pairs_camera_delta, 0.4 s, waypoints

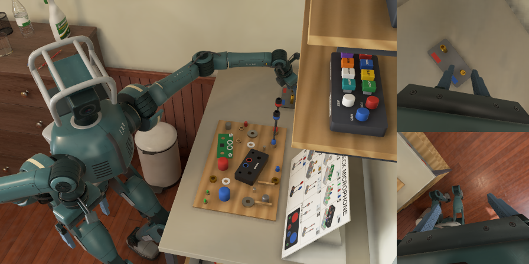R -288 248 1029, 6 72 69, -59 58 -55, 110. L 411 -186 1701, 44 49 75, 44 61 -66, 41. Base. Camera 1152, -6 -72 -69

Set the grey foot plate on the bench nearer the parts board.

R: position x=+0 y=+0 z=+0 | L: position x=+3 y=+41 z=+34 rotation rx=+0.2 ry=-0.1 rz=+0.0 | base forward=+0 left=+0 turn_left=+0.0
